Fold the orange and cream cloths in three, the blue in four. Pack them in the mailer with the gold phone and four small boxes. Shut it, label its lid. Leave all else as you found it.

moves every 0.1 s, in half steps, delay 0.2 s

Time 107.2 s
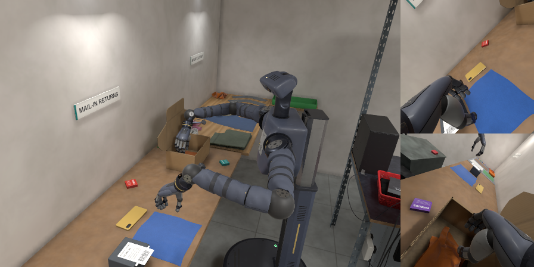C524 R483707645499600498467498406043t515518624i520577625m504576625r488577621l472579609e561657700 L477688484500600500587500451042t515482625i521425626m504425625r488424622l472423609e569647437

R504448502
R502474502
hold
hold
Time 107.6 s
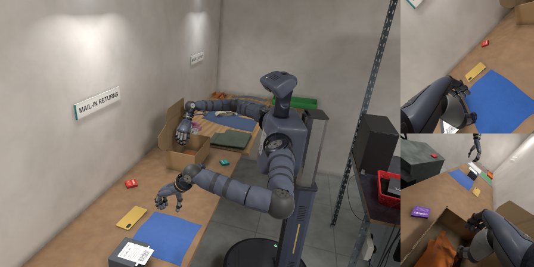C524 R484694645499600498467498406043t515518624i520577625m504576625r488577621l472579609e562652701 L478688484500600500587500451042t515482625i521425626m504425625r488424622l472423609e569647437

hold
R504520512t500497500i501502500m500503500r500503500l500503500
R509540526t500495500i501504500m500504500r500504500l500504500
R511550532t500494500i500505500m500505500r500505500l500504500
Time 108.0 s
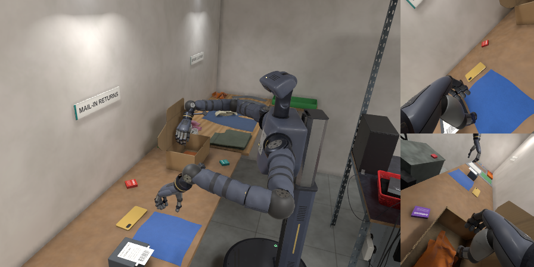C524 R484694646499600498467498406044t515518624i521577625m504576625r488577621l472579609e562652701 L477688484500600500587500451042t515482625i521425626m504425625r488424621l472423609e569647437

R511548534t500496500l500503500
R511548532t500495500i500505500m500505500r500505500l500505500e518508508
R511546530t500497500i500503500r500503500l500503500
R511546532t500494500i500505500m500506500r500506500l500505500
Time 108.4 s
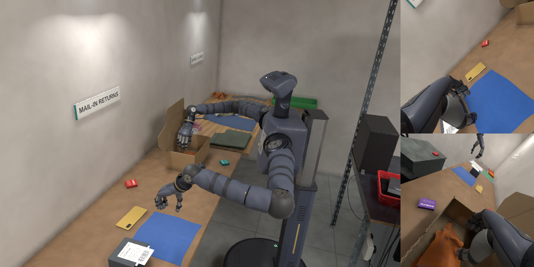C524 R487706653499600498467498406055t515512624i521582625m504582625r488582621l472585609e567655703 L477688484500600500587500451042t515482625i521425626m504425625r488424622l472423609e569646437

R511548532t500497500i500503500m500503500r500503500l500502500
R511548532502500500500t500494500i500506500m500505500r500506500l500505499
R509546530m500504500
R504538518
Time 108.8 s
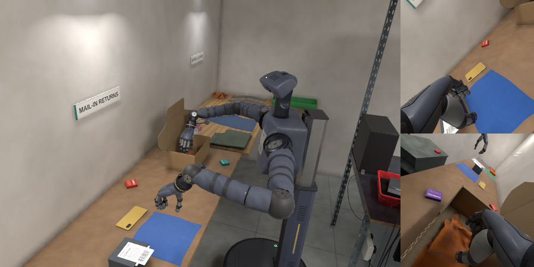C524 R489715659499600498467498406064t515507624i521587625m504587625r488587621l472589609e569657704 L477688484500600500587500451042t515482625i521425626m504425625r488424622l472423609e569646437

R502530506
R500526500
R500526498
R500526498
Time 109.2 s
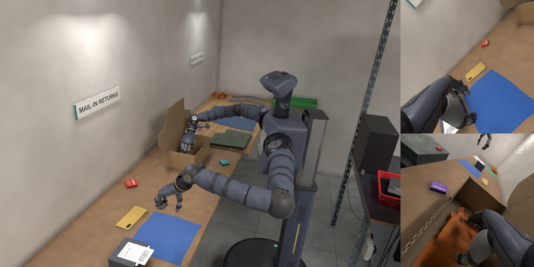C524 R490724663499600498467498406072t515504624i521590625m504590625r488591621l472593608e570661703 L477688484500600500587500451042t515482625i521425626m504425625r488424622l472423609e569646437

R502524500
R500514500
R500504500
R500500500
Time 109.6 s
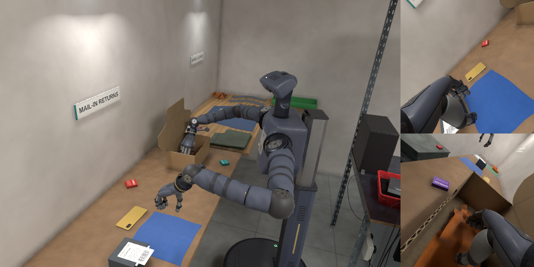C524 R490729663499600498467498406072t515504624i521590625m504590625r488591621l472593608e570663703 L477688484500600500587500451042t515482625i521425626m504425625r488424622l472423609e569646437

hold
hold
R500502500
hold
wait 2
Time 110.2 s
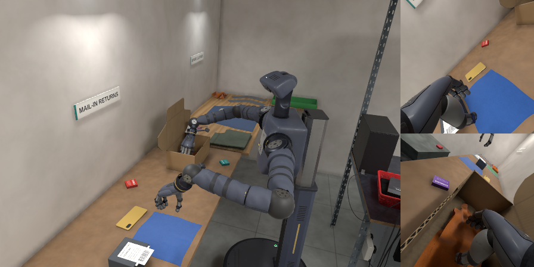C524 R490729663499600499467498406072t515504624i521590625m504590625r488591621l472593608e570663703 L477688484500600500587500451042t515482625i521425626m504425625r488424622l472423609e569646437

R500502500
hold
hold
R502502500
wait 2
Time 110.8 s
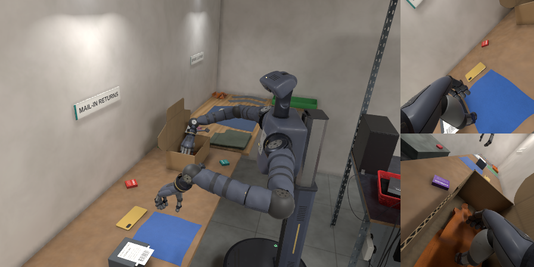C524 R490729663499600498467498406072t515504624i521590625m504590625r488591621l472593608e570663703 L477688484500600500587500451042t515482625i521425626m504425625r488424621l472423609e569646437

R500502500
hold
hold
hold
R500500502t500492500i500508500m500508500r500508500l500506497
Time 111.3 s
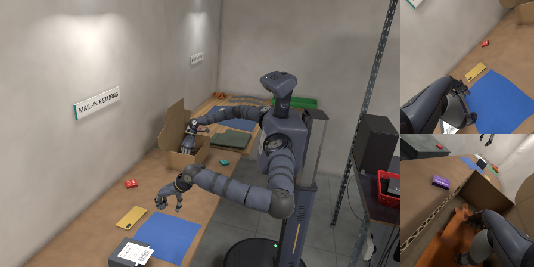C524 R490730663499600498467498406072t515504624i521590625m504590625r488591621l472593608e570663703 L477688484500600500587500451042t515482625i521425626m504425625r488424621l472423609e569646437

R500502504t501485499i500514500m500516500r500516500l501508496
R502502504t500486499
R502502504l500506497
R502500506t500497499i500502499l499506497
R502502506l499506497
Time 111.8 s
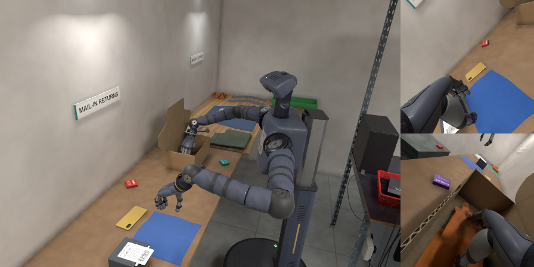C524 R490730663499600498467498406096t515489623i521604625m504606625r487606622l473597606e570663703 L477688484500600500587500451042t515482625i521425626m504425625r488424622l472423609e569646437

R502502506l499506497
R502502506
R500502506
R502502504
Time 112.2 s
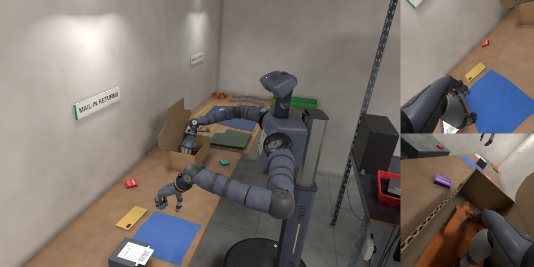C524 R491731664499600498467498406096t515488623i521602625m504606625r487607621l472603603e570663703 L477688484500600500587500451042t515482625i521425626m504425625r488424622l472423609e569646437

R502502504
R502502506
hold
hold
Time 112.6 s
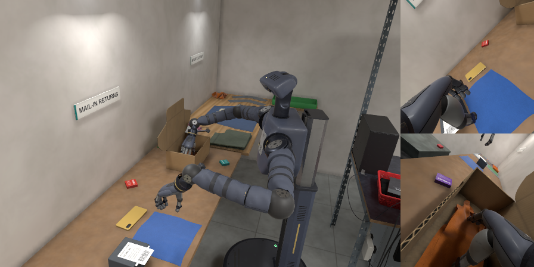C524 R491731666499600498467498406096t515488623i521602625m504606625r487607621l472604602e571663703 L477688484500600500587500451042t515482625i521425626m504425625r488424622l472423609e569646437

hold
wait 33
R500488498
R500476498t500503501i500501500m500497500r500497500l500498501
R500480498
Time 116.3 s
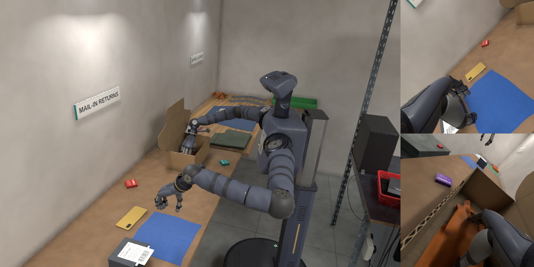C524 R491731666499600498467498406096t515488623i521602625m504606625r487607621l472604602e571663703 L477688484500600500587500451042t515482625i521425626m504425625r488424622l472423609e569646437

R498492496t500506501i500498500m500496500r500496500l500498501
R498500494t500505501i500501500m500499500r500496500l500498501
R498500494t500512502i500497501m500498500r500495500l500496502
R500500494t500504500i500496500m500495500r500495500l500499501
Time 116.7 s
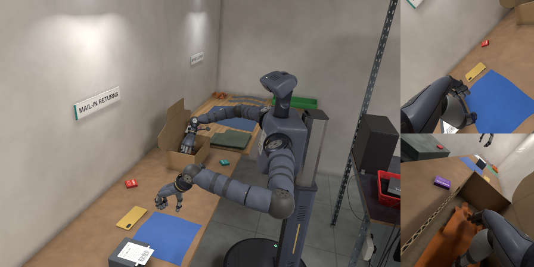C524 R491728665499600499467498406094t515492624i521601626m504603625r488603622l472602603e571662703 L478688484500600500587500451042t515482625i521425626m504425625r488424622l472423609e569646437

R498498494498500500500t500504500r500495500l500497502
R498498494t500501499m500495500r500495500l500496502
R498500494t500503500i500498499m500495500r500495500
R498500494t500504500i500496500m500495500r500495500l500497501
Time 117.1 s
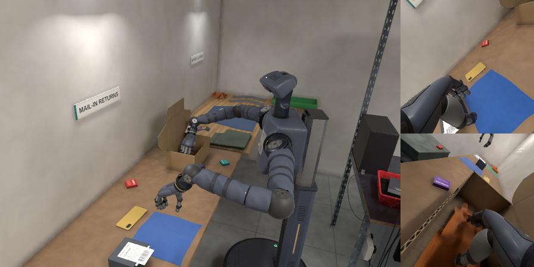C524 R490728664499600498467498406084t515499625i521597626m504599625r488597621l472600605e571663703 L477688484500600500587500451042t515482625i521425626m504425625r488424622l472423609e569646437

R500500494i500496500m500495500l500498501
R500506496i500498500m500499500l500497501
R500512498t500510500i500495500m500498500
R500516500t500501500i500498500m500498500l501500500
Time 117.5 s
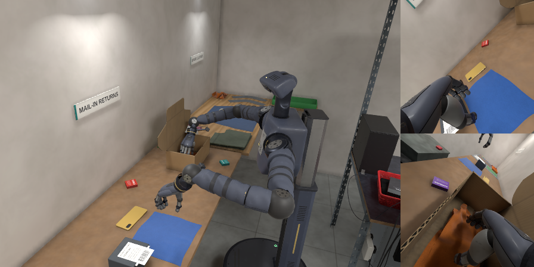C524 R490728663499600498467498406076t515502625i521593625m504593625r488592621l472595607e570663703 L477688484500600500587500451042t515482625i521425626m504425625r488424622l472423609e569646437

R500516502t500505500i500497500m500497500l500500501
Rt500495500i500501500m500499500l500499501
Rl500498501
R500500500i500501500
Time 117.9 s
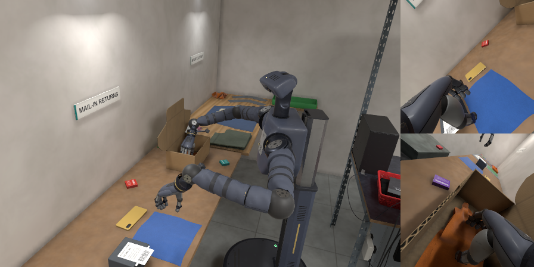C524 R490731663500600498467498406068t515507625i521590625m504590625r488591621l472594608e570664702 L477688484500600500587500451042t515482625i521425626m504425625r488424622l472423609e569646437

hold
hold
R500502500
R500504500
R500506500
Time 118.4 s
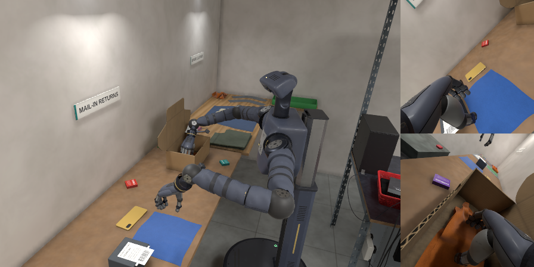C524 R490731663499600498467498406072t515503625i521591625m504591625r488591621l472592608e570664702 L477688484500600500587500451042t515482625i521425626m504425625r488424622l472423609e569646437

hold
R500504500
R500506500
Ri500499500
R500508500
hold
Rt499501499
hold
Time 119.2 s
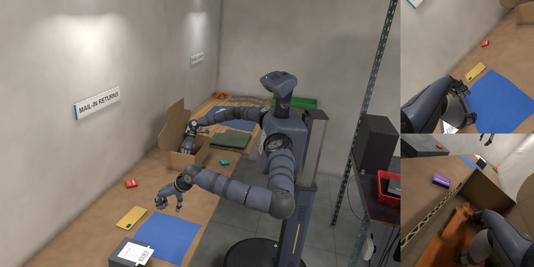C524 R490732662499600498467498406072t515503625i521590625m504590625r488591621l472592608e569665702 L478688484500600500587500451042t515482625i521425626m504425625r488424622l472423609e569646437

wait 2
Rt500498501i500503500m500504501r500503500l500503499
R502506504t500488500i501513499m500514500r500511500l500508496
R502506506t500482498i501519497m500521499r500515500l500511495
R504508506t500482496i501517496m500521498r500512500l500510495
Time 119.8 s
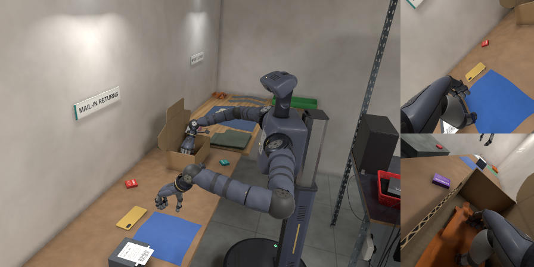C524 R490732662499600497467497406073t515502624i521590625m504590625r488591621l472593608e570665702 L478688484500600500587500451042t515482625i521425626m504425625r488424622l472423609e569646437

R504508506t500486495i500510496m500516498l499506497
R502506506i499501500m500511499l499504498
R502504506t500496498i499496502
R502504506t501501500m499502500
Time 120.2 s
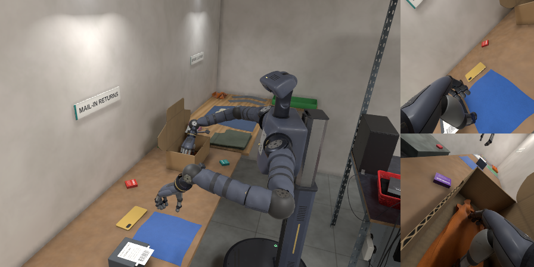C524 R490732664499600497467497406096t515485621i522610622m504611624r488606622l472603603e570665702 L478688484500600500587500451042t515482625i521425626m504425625r488424622l472423609e569646437

R502506506t501505503m499498501
R502506508t500507504i500498501m500496501
R504506508t500507503i500498501m500494501
R504508510t500506502i500498501m500493501
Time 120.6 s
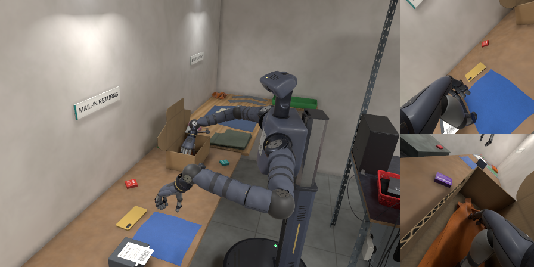C524 R491733665499600497467497406096t515483621i521607623m504616624r488607622l472605602e571665702 L478688484500600500587500451042t515482625i521425626m504425625r488424622l472423609e569646437

R502510510t500505502m500493501
R502510510t500505501m500492501
R504510510m500493501
Rt499503501i500499500m500493501
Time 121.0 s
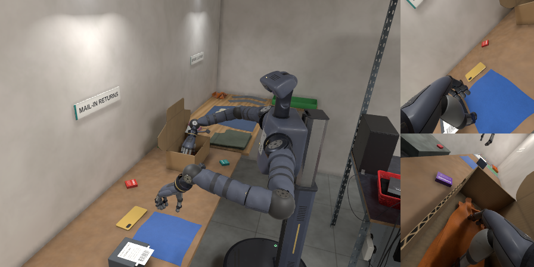C524 R491732666499600498467498406096t516488623i521606624m504611624r488607622l472605602e571665703 L478688484500600500587500451042t515482625i521425626m504425625r488424622l472423609e569646437

hold
Rt499500500
Rm500495501
Rt499499499
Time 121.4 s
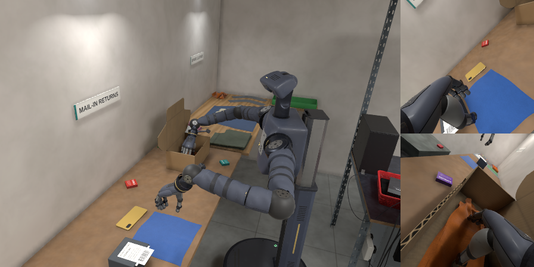C524 R491732667499600498467498406096t515491624i521604624m504606625r488607622l472605602e571665703 L478688484500600500587500451042t515482625i521425626m504425625r488424622l472423609e569646437

Ri500501499
hold
Rm501496501
Ri500499501
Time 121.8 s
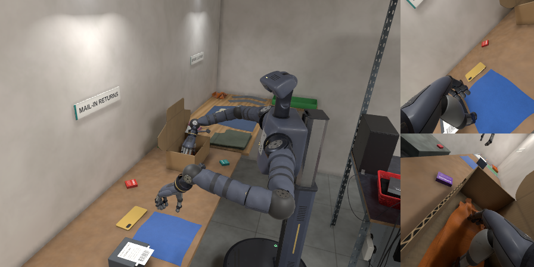C524 R491732667499600498467497406096t515489623i521604624m504606625r488607622l472605602e571665703 L478688484500600500587500451042t515482625i521425626m504425625r488424622l472423609e569646437

hold
Ri500500501m501495502
Rt499501501i500501500
Ri500502500
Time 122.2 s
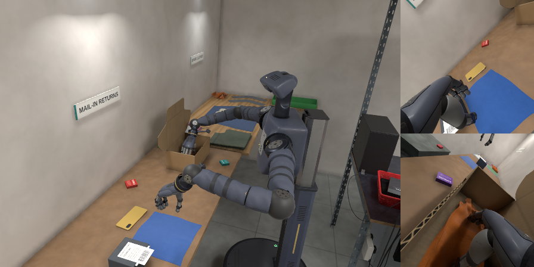C524 R491732667499600498466497406096t515489623i521604624m504606625r488607622l472605602e571665703 L478688484500600500587500451042t515482625i521425626m504425625r488424621l472423609e569646437

R502512504t499502500
hold
R500500502500500500500m500496501
R500494502t499501500
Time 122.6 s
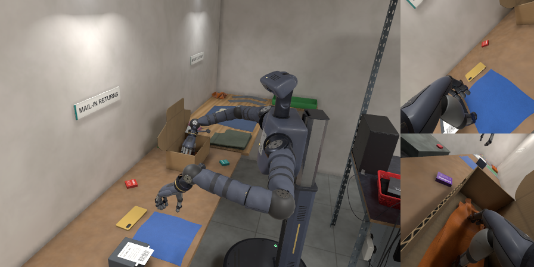C524 R491732667499600498466497406096t515490623i521605625m504606626r488607622l472605602e572665703 L478688484500600500587500451042t515482625i521425626m504425625r488424622l472423609e569646437

R500486502500498498500t500501500m500497500
R502478500t500498500
R502474498t500497500m500502499
R500472498m500504499
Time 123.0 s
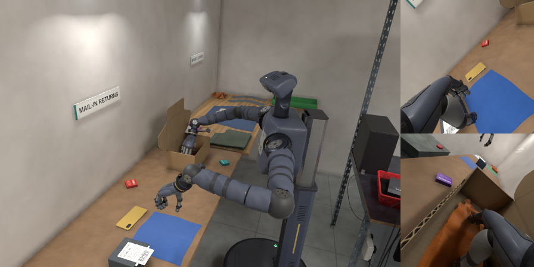C524 R491731667499600497467497406096t515491623i521605625m504603627r488607622l472605602e572664703 L477688484500600500587500451042t515482625i521425626m504425625r488424622l472423609e569647437

R498470500500504500500t500501500i500499500m500501499r500498500l500498501
R498464496502514500500t500502501
R498460492502520498500t500503501i500497501m500498500r500496500l500497502
R498456490502522498500t500503501i500501500m500498500
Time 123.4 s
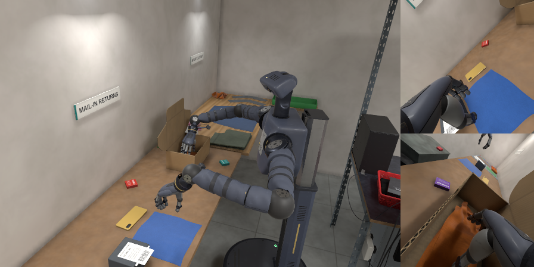C524 R491725667499600497466497406096t515488623i521604625m504605625r488606622l472604602e573662704 L477688484500600500587500451042t515482625i521425626m504425625r488424622l472423609e569646437

R498458492500524500500t500504501i500501499m500499500r500496500l501497502
R496458492500524500500t500510502i501500500m500498500r500497500
R498466492500524498500t500503500i500500499m500497500
R498482492500528500500t500504501i500498501m500498501r500498500l500499501
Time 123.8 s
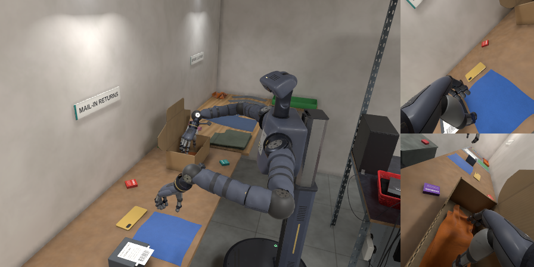C524 R491715665500600499449499414093t515493624i521600626m504603625r488601622l472600604e577657706 L477688484500600500587500451042t515482625i521425626m504425625r488424622l472423609e569646437

R498496494500532500500t500510501i499493501m500496500r500497500l500498501
R498500494500532500500t500499500i500499500m500499500
R496500494500532500500t500507501i500497501m500497500r500497500l500499501e508488504
R496502494500532502500t500495499i500503499
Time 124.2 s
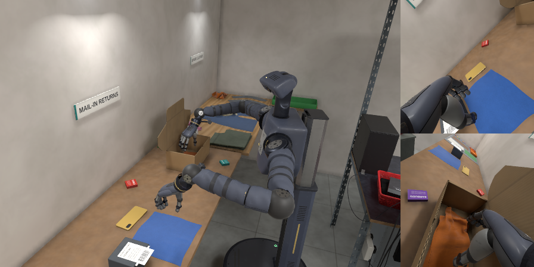C524 R490711663500600499434499425085t515499626i521598626m504600626r488599622l472598606e579656707 L477688484500600500587500451042t515482625i521425626m504425625r488424622l472423609e569646437

R498500492500532502500t500499499i500498499m500496500r500498500l500499501
R500500492500532500500i500501499
R498500494500532500500t500500499i500497499m500497500r500498500l500498501
R496500496500532500500i500499499
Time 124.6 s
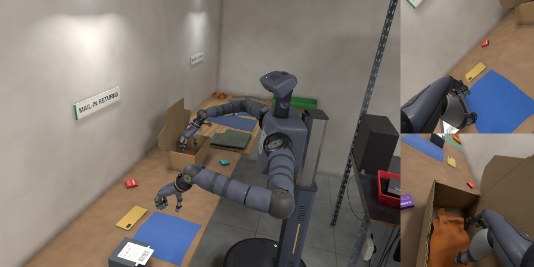C524 R489711662499600499416499445081t515500625i521595627m504596626r488596622l472597606e581654708 L477688484500600500587500451042t515482625i521425626m504425625r488424622l472423609e569646437

R498500494500534500500t500502500m500497500r500497500l500499500
R498500492500534500500i500498500r500498500
R498500494498532500500t500508501i500497501r500498500l500499501
R496500494498532500500t500501500i500498500m500498500
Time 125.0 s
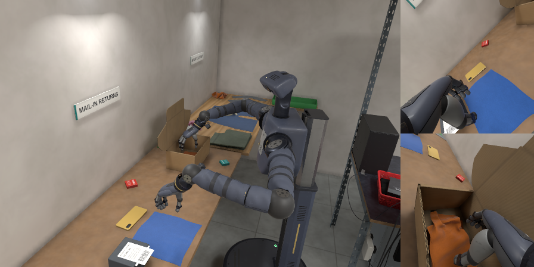C524 R489711661499600500406499465079t515500625i521594626m504594626r488594622l473594607e581654708 L477688484500600500587500451042t515482625i521425626m504425625r488424622l472423609e569646437

R496500492500532502500t500503500r500498500l500498501
R498500492500532502500t501510500i500495500m500496500
R498500494500532500500t500501500i500497500m500498500r500497500l500499500
R496500494500532500500t500504500i500497500m500497500
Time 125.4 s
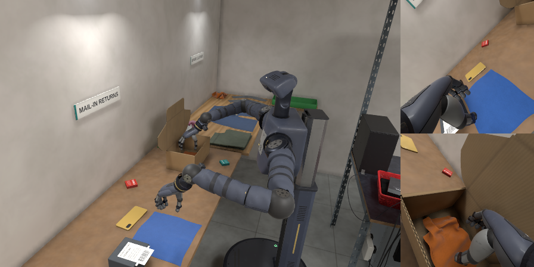C524 R488711659498600499400498491072t515504625i521592626m504591625r488592622l473592608e579656708 L477688484500600500587500451042t515482625i521425626m504425625r488424622l472423609e569646437

R496500494500532500500t500497499i500501499r500498500l500499500e478504492
R498500494500534500500t500501500i500501500r500498500l499501500
R498510494500526500500t500509499i500495500m500497499
R500530496500512500500t500498500i500498500m499500500
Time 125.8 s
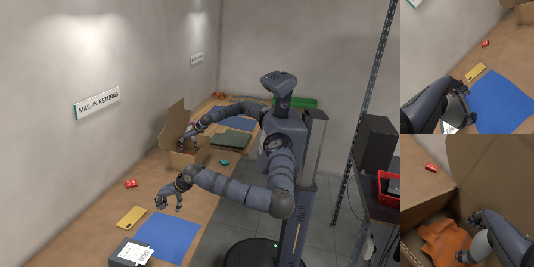C524 R487711658498600500401498516065t515508625i521589625m504588626r488589622l474587610e575657706 L477688484500600500587500451042t515482625i521425626m504425625r488424622l472423609e569646437

R500546500
R500552500
R500544500
R502522500
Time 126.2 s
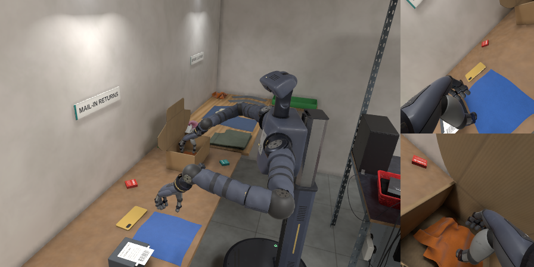C524 R487718657498600500403498524064t515508625i521587625m504587625r488588622l472590609e573661704 L477688484500600500587500451042t515482625i521425626m504425625r488424621l472423609e569646437

hold
R500498500
hold
R500502504500502500500
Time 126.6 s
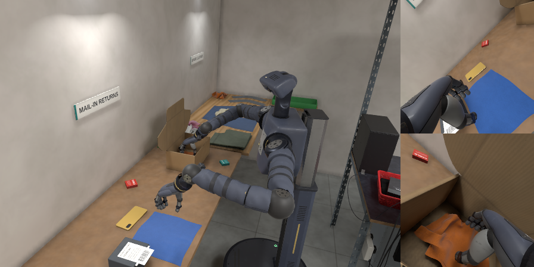C524 R487723657498600500403498524066t515506625i521587625m504587625r488588622l472590609e573662704 L477688484500600500587500451042t515482625i521425626m504425625r488424622l472423609e569646437

R504508514500506500500
R508514522502508500500
R508516524502508500500
R508516518500506500500
R504516508500504500500
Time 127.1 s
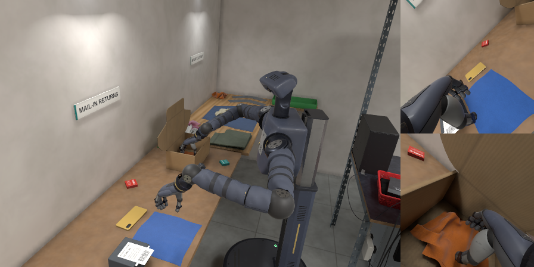C524 R488725661498600501404498528066t515506625i521587625m504587625r488588622l472590609e575662705 L477688484500600500587500451042t515482625i521425626m504425625r488424622l472423609e569646437

R500516502
R500516500
R500514500
R500514500
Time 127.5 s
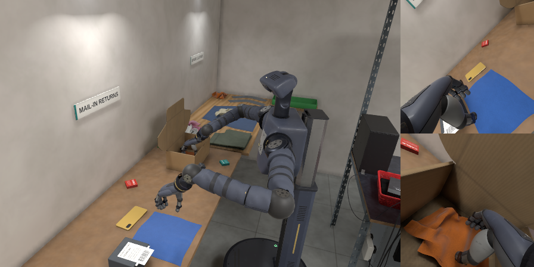C524 R489728662498600501405498531066t515506625i521587625m504587625r488588622l472590609e575663705 L477688484500600500587500451042t515482625i521425626m504425625r488424622l472423609e569646437

R500512500
hold
R500502500
Rm501500500
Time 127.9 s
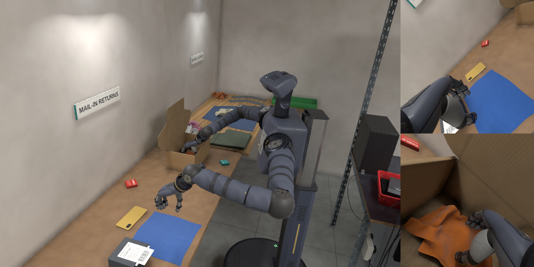C524 R489731662498600501405498531066t515506625i521587625m503587625r488588622l472590609e575664704 L477688484500600500587500451042t515482625i521425626m504425625r488424622l472423609e569646437

hold
R500502500
R500504500
hold
R500504500
R500506500
hold
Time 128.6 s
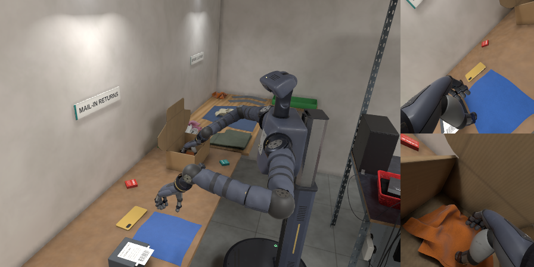C524 R489731662498600501405497531066t515506625i521587625m504587625r488588622l472590609e575665704 L478688484500600500587500451042t515482625i521425626m504425625r488424622l472423609e569646437

hold
hold
R500506500
Rt500500499i501501500
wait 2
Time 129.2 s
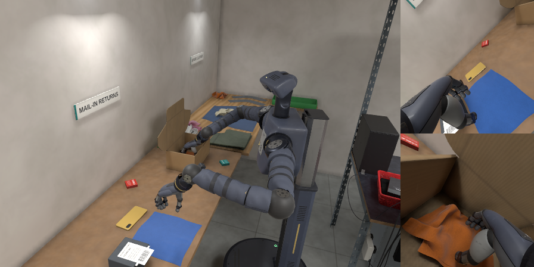C524 R489732662497600501405497531066t515506625i521587625m504587625r488588622l472590609e575665704 L478688484500600500587500451042t515482625i521425626m504425625r488424622l472423609e569646437

hold
Rt500507501i500495500m500495500r500495500l500496500
hold
R500506500i500495500r500495500l500496500
R500506500i500495500m500495500r500495500l500496500
